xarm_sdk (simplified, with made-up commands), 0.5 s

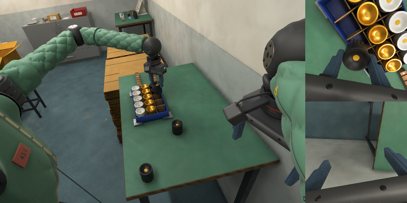R 653 -379 319, 0 0 -100, 0 100 0, 110. L 722 253 134, 1 0 -100, -49 87 0, 49. Base. Camera 396 -490 638, 29 74 -61, 89 -44 -12
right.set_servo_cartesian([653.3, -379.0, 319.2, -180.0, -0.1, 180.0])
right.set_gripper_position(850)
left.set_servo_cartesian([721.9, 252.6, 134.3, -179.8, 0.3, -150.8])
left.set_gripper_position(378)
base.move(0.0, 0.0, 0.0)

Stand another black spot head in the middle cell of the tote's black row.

right.set_servo_cartesian([654.1, -379.1, 318.7, -180.0, -0.1, 180.0])
left.set_servo_cartesian([716.9, 259.4, 129.4, -180.0, 0.1, -150.8])
left.set_gripper_position(304)
